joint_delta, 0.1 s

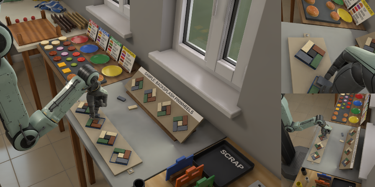R joints -9 -4 125 12 -102 -30, 425 102 47, -19 -19 -96, 70 66 -27, 7, tips 20 37 148, 21 73 150, 8 53 82, -13 49 72. Torso joints 704. Base. Camera 51 -879 930, 44 67 -60, 84 -53 1

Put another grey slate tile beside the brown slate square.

R503497499504506499493t500503499i500497499m500500500r500500501 B500500500
